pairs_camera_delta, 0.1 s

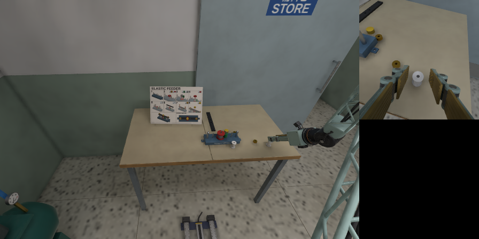R 638 124 1078, -16 15 98, 97 -15 18, 52. Camera 1670, 0 -78 -63

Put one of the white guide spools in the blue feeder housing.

position x=+0 y=+1 z=+2 rotation rx=+0.0 ry=+0.1 rz=+0.0
